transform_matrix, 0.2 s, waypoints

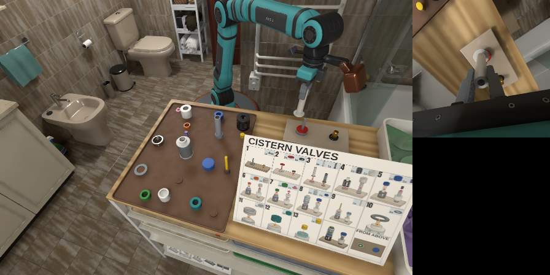R 709 196 209, 0 0 -100, -64 77 0, 21. Base. Camera 1304 -191 737, -67 2 -74, 15 98 -11
matrix: -0.769 -0.639 -0.003 0.709 -0.639 0.769 -0.004 0.196 0.005 -0.001 -1.000 0.209; gripper: 0.021
base: 0.000 0.000 0.000

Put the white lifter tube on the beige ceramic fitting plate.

matrix: -0.769 -0.639 -0.001 0.726 -0.639 0.769 -0.003 0.217 0.003 -0.001 -1.000 0.207; gripper: 0.010
